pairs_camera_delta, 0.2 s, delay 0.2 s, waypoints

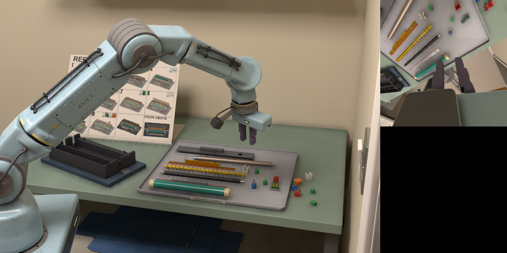R 150 28 1471, 9 84 54, 74 31 -60, 21. Base. Camera 1529, -2 -93 -37

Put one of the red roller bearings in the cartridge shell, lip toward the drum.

position x=+74 y=+42 z=+58 rotation rx=+2.7 ry=-14.2 rz=-12.7 | base forward=+0 left=+0 turn_left=+0.0
